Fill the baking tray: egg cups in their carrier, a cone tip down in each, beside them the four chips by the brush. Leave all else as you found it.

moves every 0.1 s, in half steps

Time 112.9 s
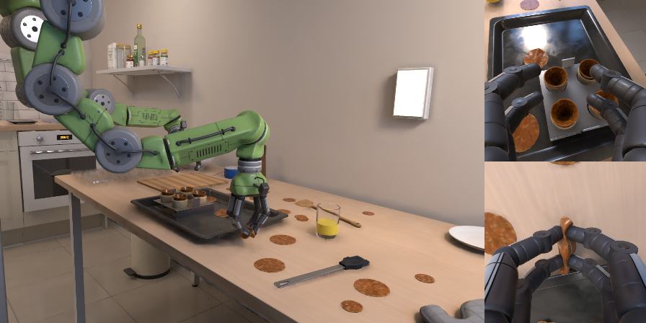C510 R504581477501600500411501455000t519492645i518508644m482508645r482493645e431530451 L454558563537556426411500455051t518534647i518466646m482466646r482534646e379508553

R426470599
R425484604i500492497
R425492604
R423498602t500507498
R423502602
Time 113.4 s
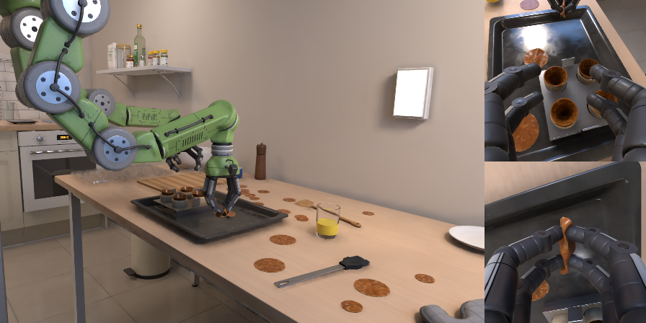C510 R485576503501600499411501455000t519492645i518508644m482508645r482493645e426530455 L453558563537556426411500455051t518534647i518466646m482466646r482534646e379508553

R426508599
R432514591t500507497i500491496m500490496
R447520568502500501500i500490496r500511496
R466522544
R483514519
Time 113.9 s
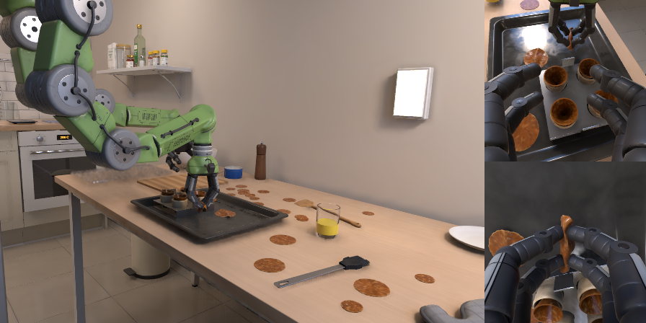C510 R471581522501600499411500455000t519493646i518508645m482509645r482493645e425531461 L453558563537556426411500455051t518534647i518466646m482466646r482534646e379508553

R494504505
hold
hold
R498516499502500501500
R498534499
